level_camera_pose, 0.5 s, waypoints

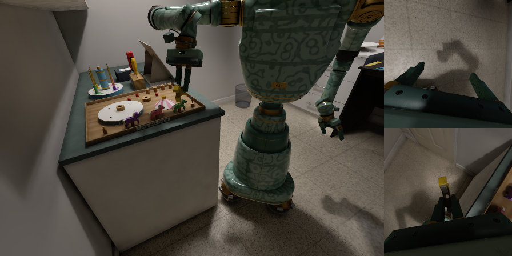R -47 213 565, -15 90 -41, -94 -1 34, 16. L 825 691 878, 41 89 -22, 15 -31 -94, 110. Base. Camera 1233, -4 55 83, 100 6 0
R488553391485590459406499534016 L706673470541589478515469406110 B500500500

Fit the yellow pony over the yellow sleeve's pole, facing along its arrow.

R488553391485590459406499534010 B433429501
